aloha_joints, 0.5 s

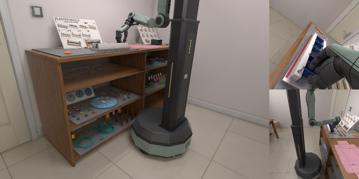R joints 2 -5 109 39 -95 -77, 429 125 953, 3 4 -100, 15 99 5, 16, tips 20 38 149, 30 74 150, 8 74 150, -13 48 79. Torso joints 826. Base. Camera -679 1173 1045, 62 -70 -35, -74 -67 2
[0.026, -0.087, 1.898, 0.687, -1.659, -1.340, 0.14, 0.020, 0.038, 0.149, 0.030, 0.074, 0.150, 0.008, 0.074, 0.150, -0.013, 0.048, 0.079, 0.826, 0.000, 0.000, 0.000]

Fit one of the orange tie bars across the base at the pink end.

[0.027, -0.086, 1.910, 0.688, -1.669, -1.332, 0.14, 0.020, 0.038, 0.149, 0.030, 0.074, 0.151, 0.008, 0.073, 0.150, -0.013, 0.048, 0.079, 0.826, 0.000, 0.000, 0.000]
